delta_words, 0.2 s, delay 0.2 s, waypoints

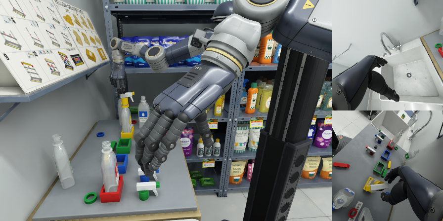R -242 245 978, 1 96 28, -2 28 -96, 37, tips 14 21 124, 24 73 125, 6 73 125, -10 41 66, -22 39 60. L 18 164 250, 0 100 0, 91 0 41, 96, tips 15 12 123, 21 -106 124, 4 -106 125, -13 -107 122, -28 -104 102. Base. Camera 563, 0 36 93, 100 1 0

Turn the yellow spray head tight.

R down 1 ccw 32 close 1t500500500i500500500m500501500r500500500l500500500 L right 0 tipaway 0 B500500500
